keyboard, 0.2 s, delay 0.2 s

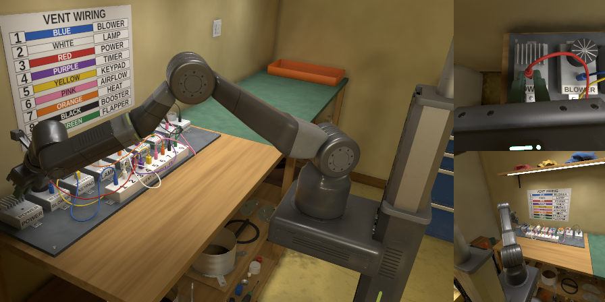R -510 587 888, -54 81 21, 37 0 93, 12. Base. Camera 695, 3 43 90, 100 -7 0

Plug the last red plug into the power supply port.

> f4 x12
